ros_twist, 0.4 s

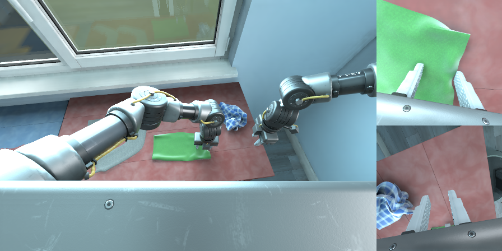R 388 -301 923, 0 0 -100, -100 0 0, 32. L 401 -79 794, 1 4 -100, -5 -100 -4, 54. Base. Head 0 61. Camera 113 1 1549, 48 0 -88, 0 -100 0

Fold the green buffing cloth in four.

right_twist: {linear: {x: 0.000, y: 0.000, z: 0.000}, angular: {x: 0.00, y: 0.00, z: 0.00}}
right_gripper: {position: 0.032}
left_twist: {linear: {x: 0.000, y: 0.018, z: -0.001}, angular: {x: 0.00, y: -0.01, z: 0.01}}
left_gripper: {position: 0.034}
cmd_vel: {linear: {x: 0.000, y: 0.000}, angular: {z: 0.000}}
head: {pan: 0.00, tilt: 0.00}
